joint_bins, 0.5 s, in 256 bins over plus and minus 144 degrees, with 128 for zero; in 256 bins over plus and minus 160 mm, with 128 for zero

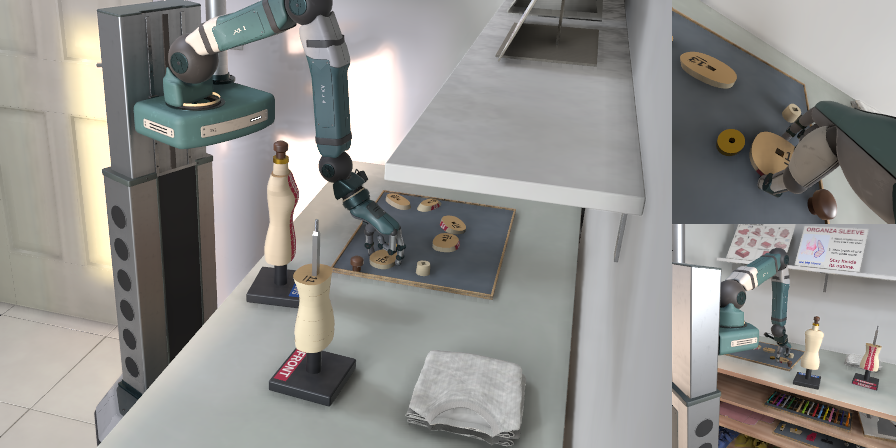R joints -15 56 118 -33 12, 538 147 22, 1 14 -99, 100 8 2, 39, tips 16 9 125, 15 82 126, 6 44 69. Torso joints 730. Base. Camera 1542 -1178 861, -60 68 -42, 74 67 3

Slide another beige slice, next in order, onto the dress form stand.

126 128 128 126 99 64 128 128 128 128 128 128 128 128 128 128 128 128 128
